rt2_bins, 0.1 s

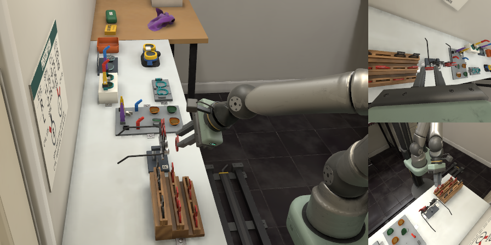R 441 -132 167, 54 -44 -72, 1 -85 53, 21. Camera 575 708 766, -14 -83 -54, -99 14 3

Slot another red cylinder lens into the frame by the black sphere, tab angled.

0 131 117 123 115 128 128 229
